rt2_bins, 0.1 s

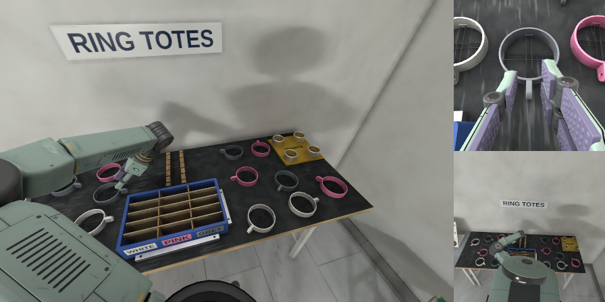R 719 263 66, 1 71 -71, 100 -1 0, 26. Base. Head -13 40. Camera 239 -19 549, 75 -17 -64, -22 -97 0

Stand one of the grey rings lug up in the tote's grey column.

0 128 128 126 128 128 128 200 128 128 128 128 128
